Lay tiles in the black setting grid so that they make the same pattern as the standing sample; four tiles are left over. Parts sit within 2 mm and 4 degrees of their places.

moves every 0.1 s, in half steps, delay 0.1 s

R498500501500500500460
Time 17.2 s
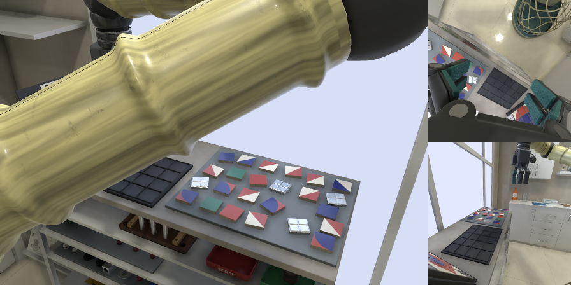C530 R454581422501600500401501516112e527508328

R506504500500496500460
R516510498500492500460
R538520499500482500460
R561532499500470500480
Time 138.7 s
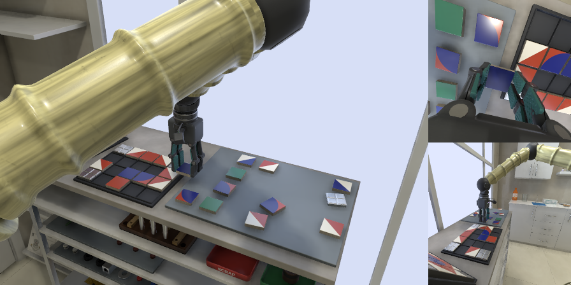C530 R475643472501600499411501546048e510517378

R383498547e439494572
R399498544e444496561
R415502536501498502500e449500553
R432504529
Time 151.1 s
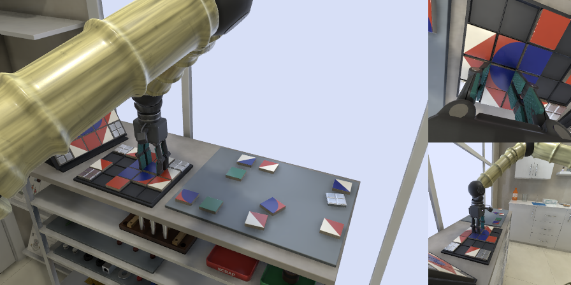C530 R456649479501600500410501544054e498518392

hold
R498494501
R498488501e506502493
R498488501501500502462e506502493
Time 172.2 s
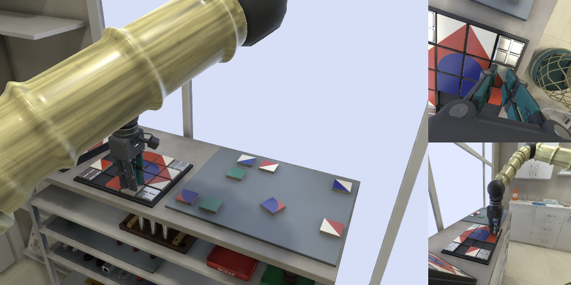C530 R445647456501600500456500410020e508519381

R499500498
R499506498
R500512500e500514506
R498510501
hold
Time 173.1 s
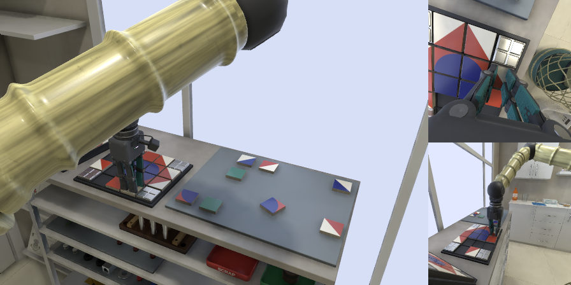C530 R445647456501600500456500410020e509520380

R564468483e539498443
R591478475e553510425
R607492471498498501500e556518420
R604500474e549520424
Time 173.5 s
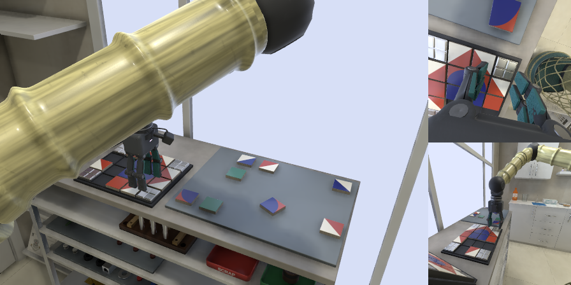C530 R461642452500600500456500410057e520521364

R588502478499498498500e538520437
R570504481
R552504485
R533508492
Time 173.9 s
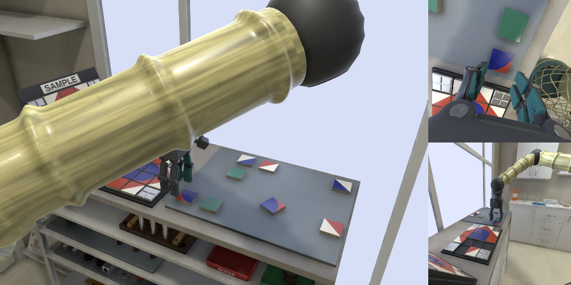C530 R479642447500600500457500410057e527525353

R516510498
hold
hold
R497498499
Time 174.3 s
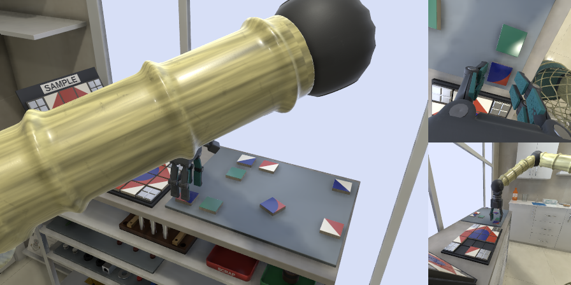C530 R483644446501600499457500410057e527525352

hold
R500502500
R500512500
R500524500500498500500
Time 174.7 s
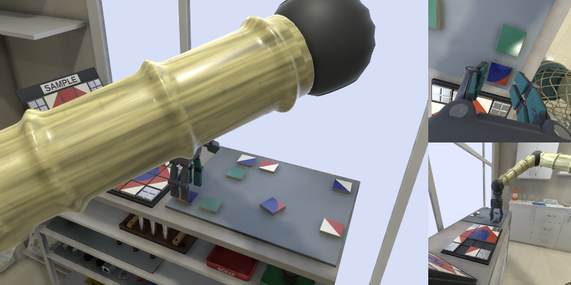C530 R483645446501600499457500410057e527526353

R500528500
R500522500e502514506
R500510500
R499502498
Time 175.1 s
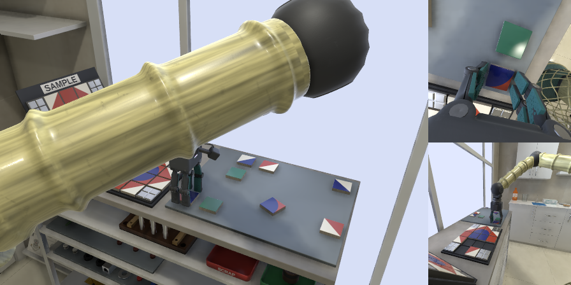C530 R483650446501600499458500409057e527528354

hold
R497498499500500500486
R498500501
hold
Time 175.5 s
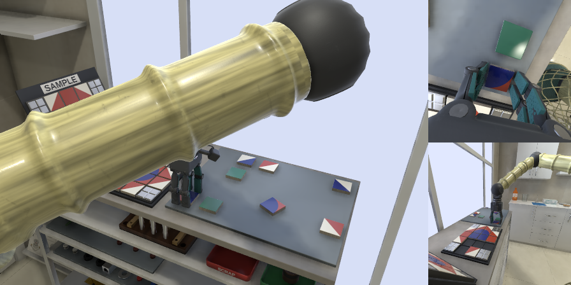C530 R483650446501600499458500409052e527528354

hold
hold
R498500501500500500493
R498500501500500500504
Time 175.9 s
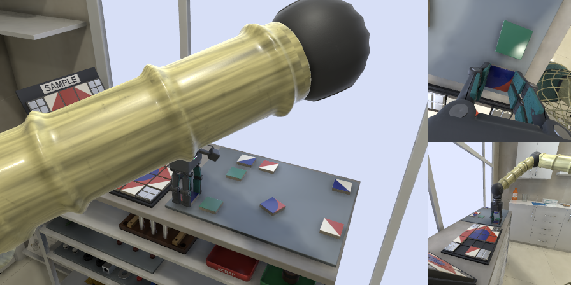C530 R483650446501600499458500409048e527528354

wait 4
R498488501
R492476503
R470468516
R443466532
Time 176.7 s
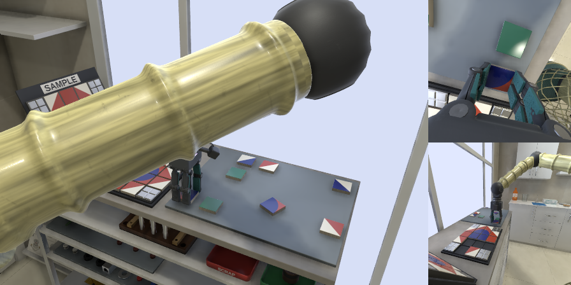C530 R482647447501600499458500409048e526526356

R418476550500502500500e459478568
R400488558e447484588
R394496560e437486596
R393498563e434490593
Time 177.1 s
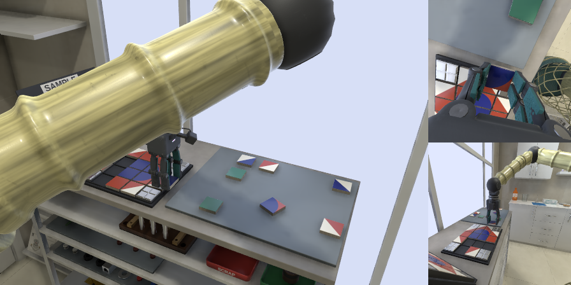C530 R463643458501600499457500410048e514521373

R394500560500502500500e433494589
R400500558e431496583
R411500552e436500570
R422502544503502501500e446504556
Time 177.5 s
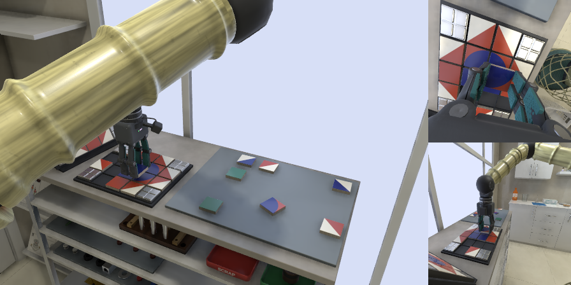C530 R440643471501600499456499410048e499520392

R439502536e457504544
R453506528e466506534
R470506517
R486508507
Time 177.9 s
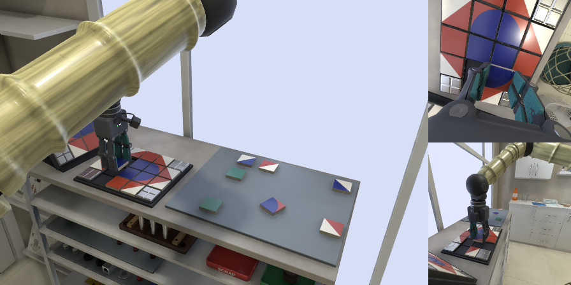C530 R428644478501600499455500411048e491521400

hold
R500502500
hold
hold
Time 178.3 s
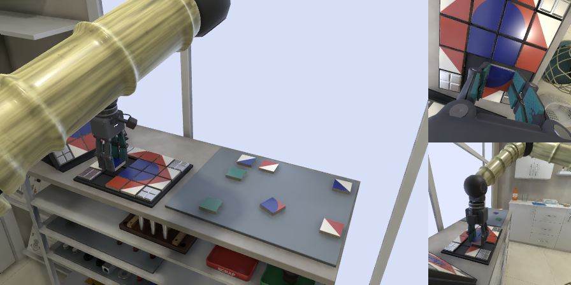C530 R427645479501600500455500411048e491521400

R500510500
R503518501
R503520501
R500516500
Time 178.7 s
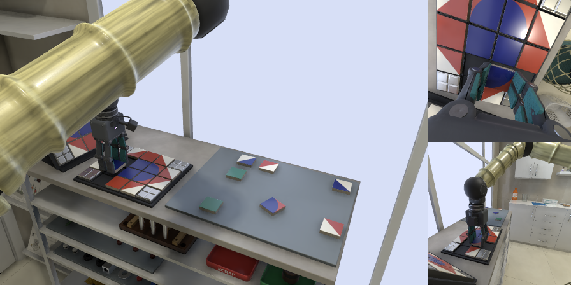C530 R427648479501600500455500411048e490523401

R497512499
R498506501
R498502501
hold
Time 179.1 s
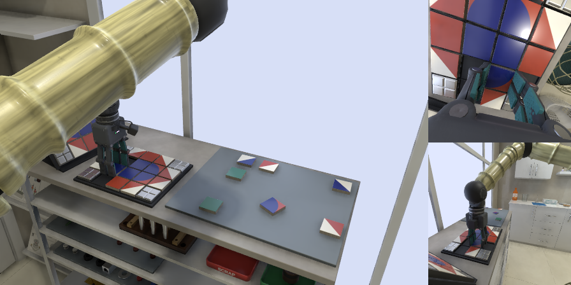C530 R427650479501600500455500411048e490524402

hold
R499500498500500500510
hold
hold
hold
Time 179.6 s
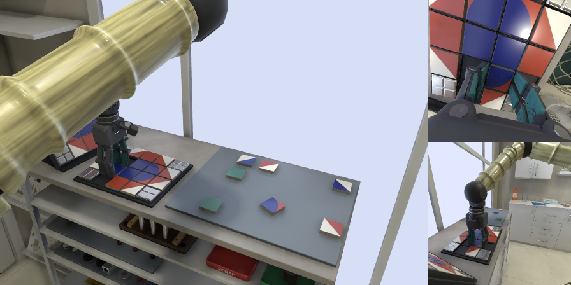C530 R427650479501600500455500411058e490524402

R500492500
R500478500e508496493
R516466492
R547458478
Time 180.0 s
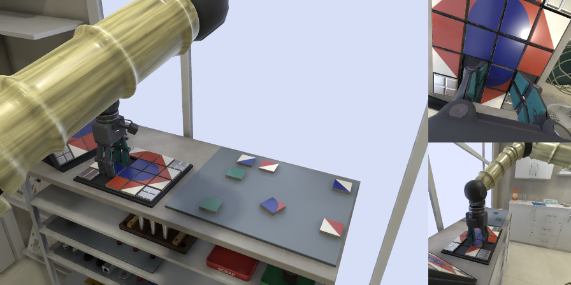C530 R427647479501600500455500410058e492522400

R579464465e559484435
R602480454e573496422
R615494449498502501500e576504417
R617498448e571508416
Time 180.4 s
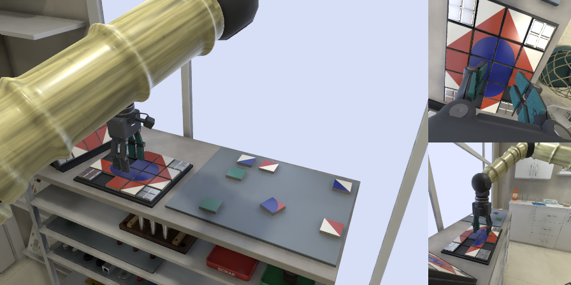C530 R446641471500600500455500411058e507520383

R617500448e568512413
R617500448e565516410
R619500447e561520407
R619498447e555522407
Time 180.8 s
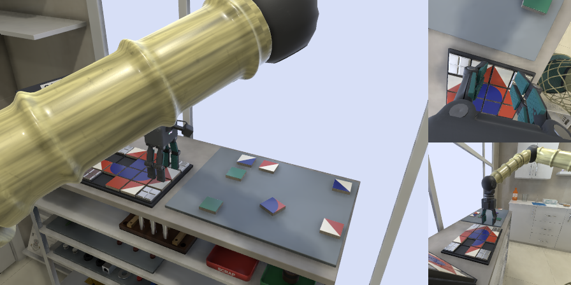C530 R473641459500600500455500411058e522524363

R619500447e551526407
R618500450e545528409
R618500450e539530411
R619500447e535532410
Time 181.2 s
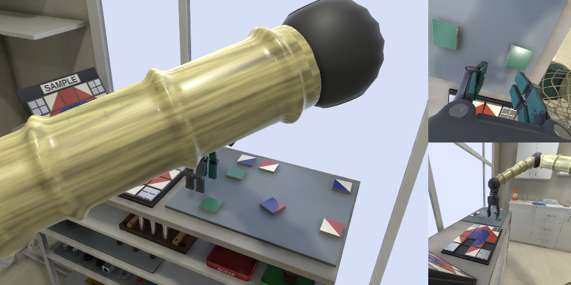C530 R499641448500600500455500411058e532530342

R619500447e531536412
R620498449e526540416
R618498450e522544421
R620500449
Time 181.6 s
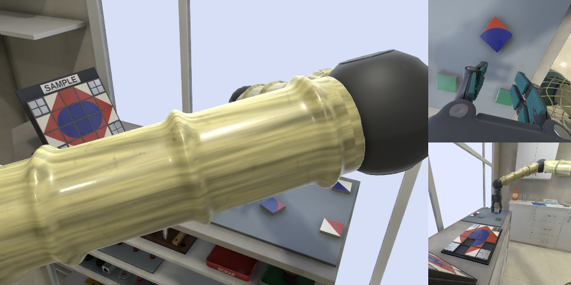C530 R525641436500600499454499411058e538540323

R618500450
R618498450
R610498453
R599500457
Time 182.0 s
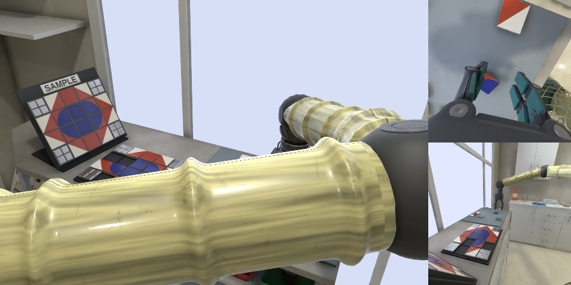C530 R551641425499600499454499411058e541549309

R583500465499502496500
R563500475e502528476
R540502481e501520487
R521504488
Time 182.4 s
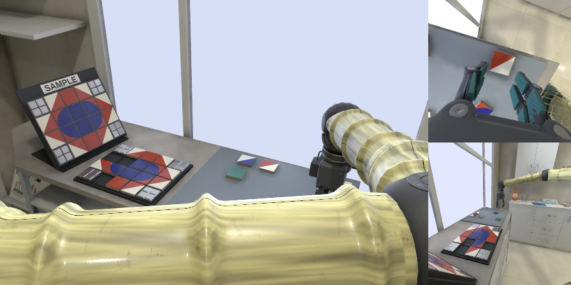C530 R569643417500600499453499411058e541555303

R504500499
hold
hold
hold
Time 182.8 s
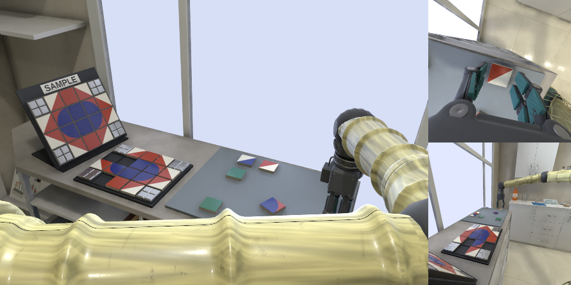C530 R572644416500600499453499411058e541555303

hold
R489496500500500500500
R491500499
R489512498
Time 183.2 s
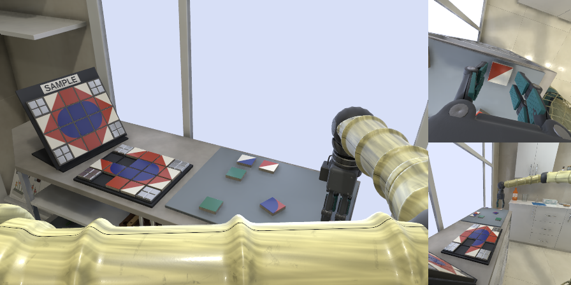C530 R572643417501600499453500412058e541555302

R489524498
R492528496
R495522498
R497512497
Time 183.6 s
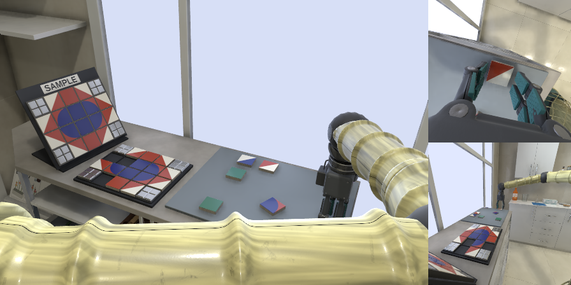C530 R570648416501600499453500411058e541555304

hold
hold
R497502499500500500485
hold
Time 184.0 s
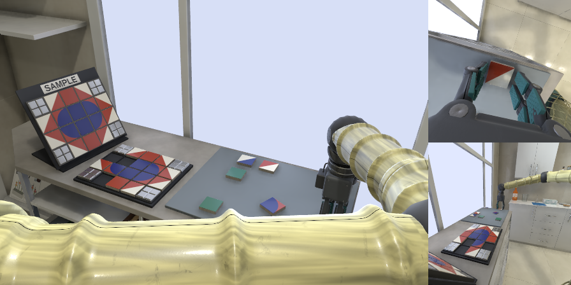C530 R570648416501600499453500411058e541555304

R497504499
hold
hold
hold
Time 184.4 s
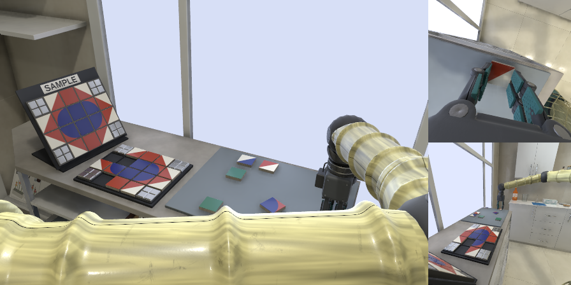C530 R570648417501600499454500411043e541554304

R499496496498500501514
R499484496
R499470498
R499466498
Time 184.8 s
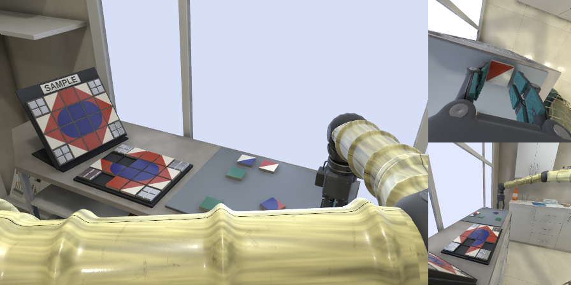C530 R570645416501600498454499411057e541555303

R498472501
R497482499
hold
hold
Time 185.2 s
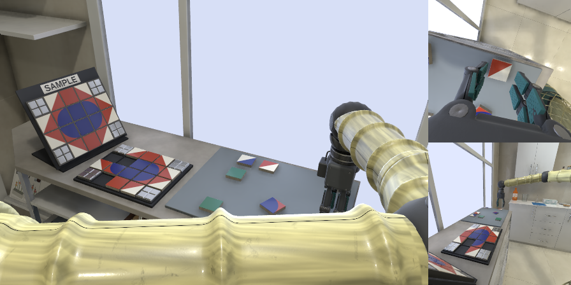C530 R570640416501600499453499411057e541555302

R496500500
hold
hold
hold
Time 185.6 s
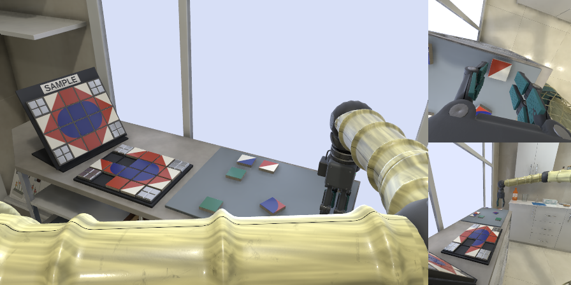C530 R570640416501600498453499411057e541555302

hold
R493500498
hold
hold
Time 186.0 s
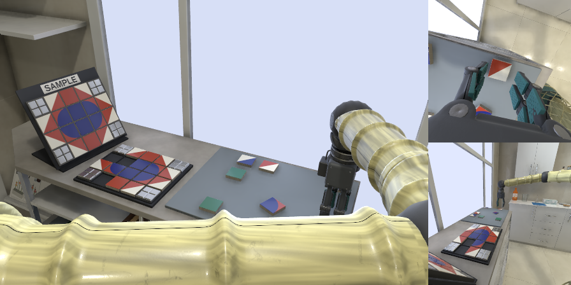C530 R570640416501600498453499411057e541555302

hold
R497510499
R499520498503500501500
R502528499
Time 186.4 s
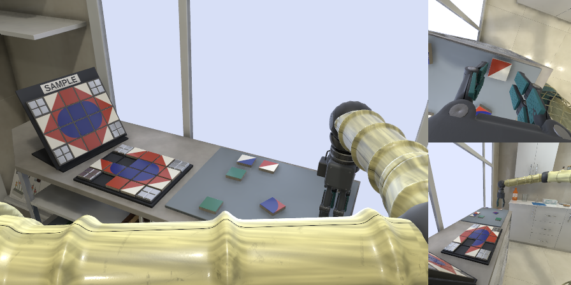C530 R570642416501600499454499411057e541555302

R501530497
R499526498
R497522499
R497514499
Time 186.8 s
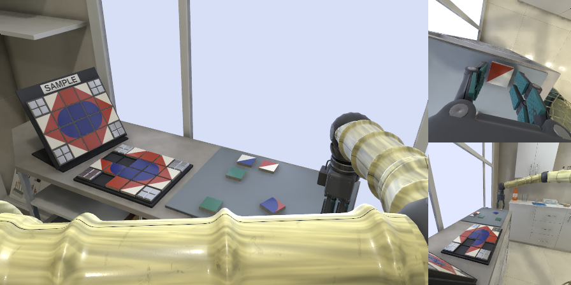C530 R571647416500600499453500411057e541555304

R495508498
R495504498
hold
R497500499500500500486
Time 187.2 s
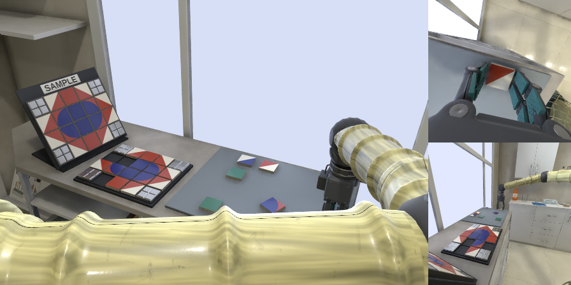C530 R571649416500600500453500411057e541555304

hold
hold
hold
hold
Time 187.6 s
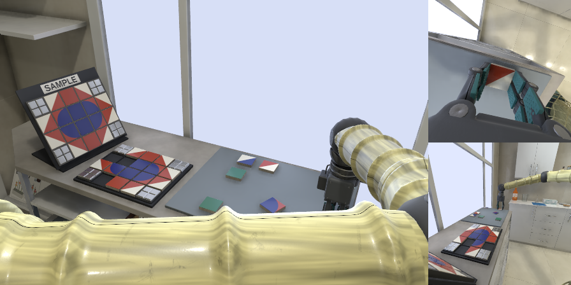C530 R571649416501600500453500412048e541555304

R495500498500500500493
R495500498500500500504
hold
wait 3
R496486500
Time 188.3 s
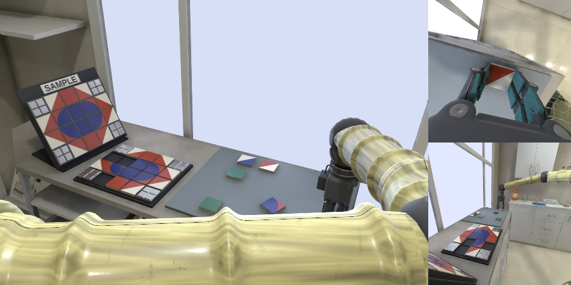C530 R571649416501600500453500412048e541555304

R488474502
R459470517498510501500
R428474535498520501500
R402482551498528501500
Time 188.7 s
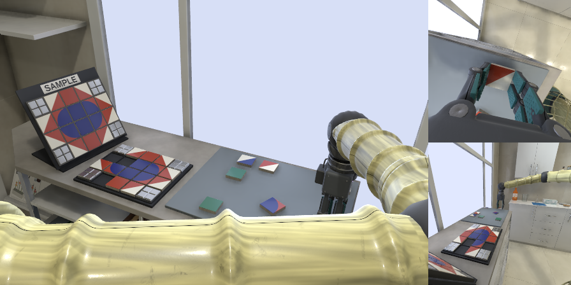C530 R566644419500600500449500414048e541551306

R385492558500532500500e493458562
R379494560500532500500e490462572
R379496560501534502500e487462573
R380498562501534502500e484464576
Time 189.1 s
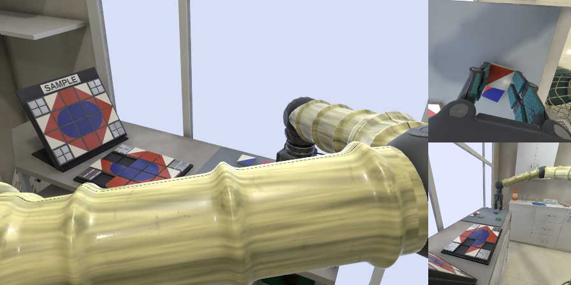C530 R542643431501600499430500429048e538539322

R382500563501534502500e480470580
R384500562501534502500e477472581
R388500561501534502500e474478580
R391502562501534502500e472482579
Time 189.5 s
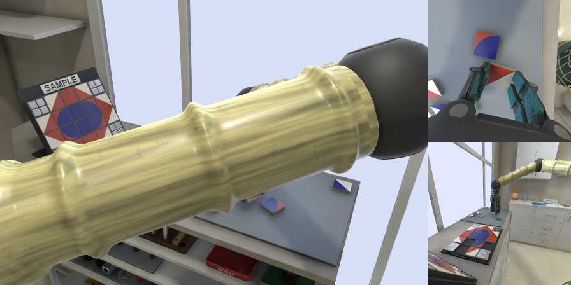C530 R516642445501600499414501449048e531529342

R393502561501534502500e466482581
R397504562501534504500e460482583
R401506560503534503500e455482585
R403506560503534503500e447480588
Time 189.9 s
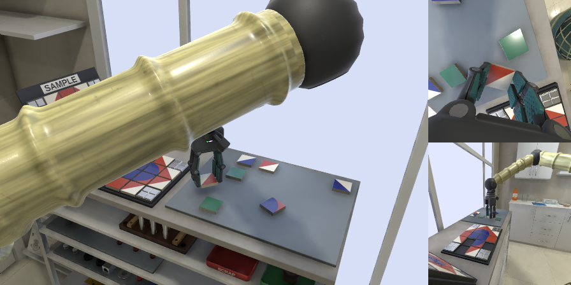C530 R490642459501600499404501473048e521523363

R394502560501534502500e441480588
R384496562500534500500e435482588
R380496562502534499500e428484588
R382496563502534499500e426486583
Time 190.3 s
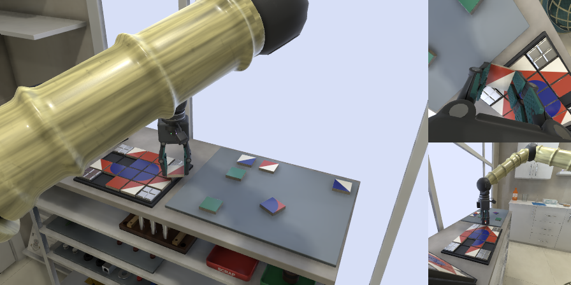C530 R467643472501600499400501499048e506519383

R388498561501534502500e423492580
R394500560501532502500e420494577
R394500559501532502500e418498573
R399496555502530499500e423498563
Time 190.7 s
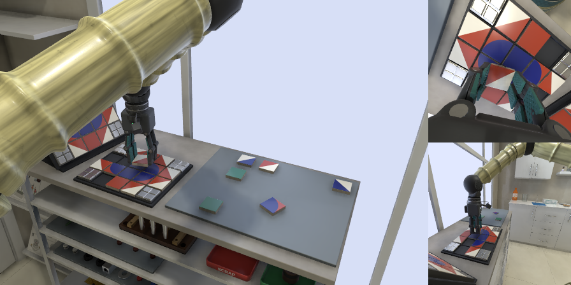C530 R442643485500600499403501524048e488517400

R412500545502526499500e430502552
R430502536502520499500e442504540
R449504530501516502500
R468506518501510502500
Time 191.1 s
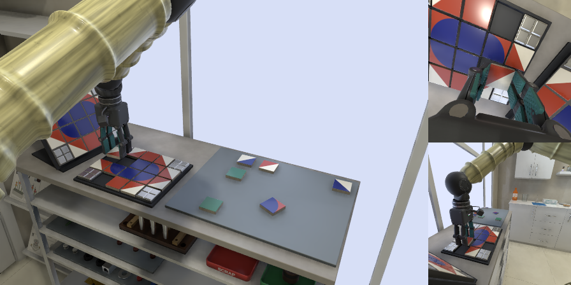C530 R424643495501600499409501541048e475518410

R484510508
R494506502502502499500
hold
hold
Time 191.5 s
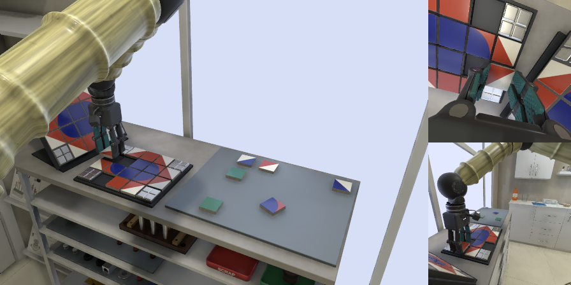C530 R421645497501600500411501545048e473519412

hold
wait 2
R503500501
hold
hold
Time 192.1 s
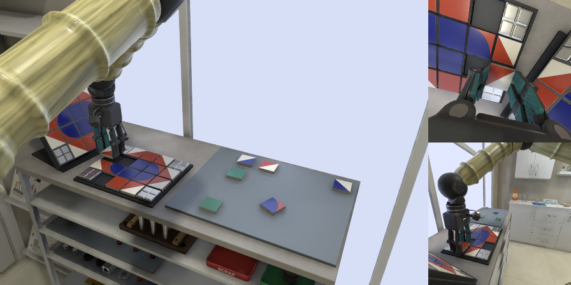C530 R421645497501600500411501545048e473519412

hold
R500508500
R500516500
R500520500
R500516500
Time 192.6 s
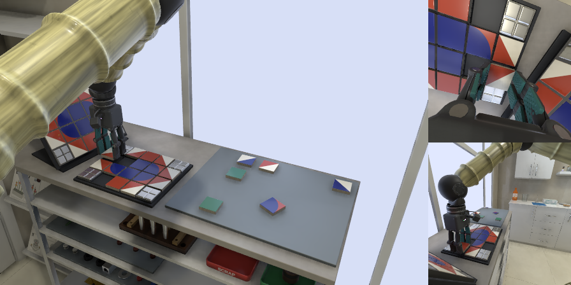C530 R421648497501600500411501545048e472520413

R500510500
R500506500
hold
hold
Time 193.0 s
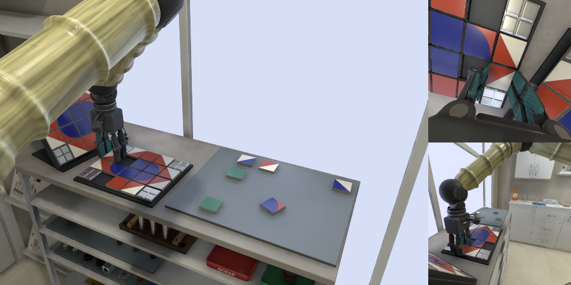C530 R421650497501600500411501545048e472521413

hold
R497500499498500501510
hold
hold
hold
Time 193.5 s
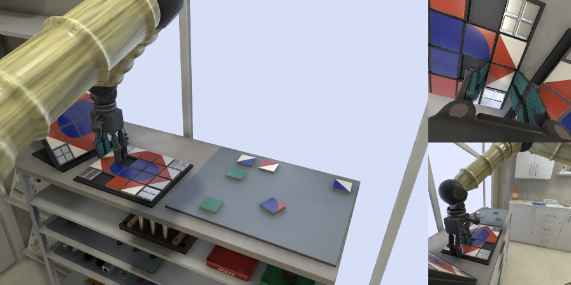C530 R421650497500600499411501545058e472522413

R500492500
R502478499
R519466489500502500500e522480479
R548460474500506500500e545472460
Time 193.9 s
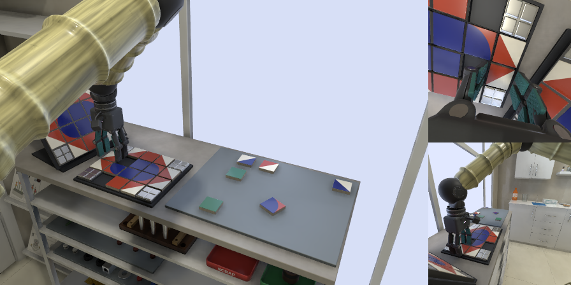C530 R422647497500600499411501545058e474519411

R580466458500510500500e565470444
R604482447500512500500e576476434
R616494440500512500500e580484428
R618498439500514500500e577490427
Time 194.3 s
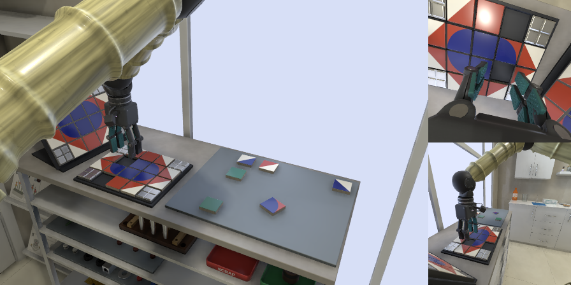C530 R441641487500600500414500552058e490514397

R616500440500514500500e573494426
R616500440497512499500e570498425
R616500440497512499500e567500422
R618500439499514498500e564502419
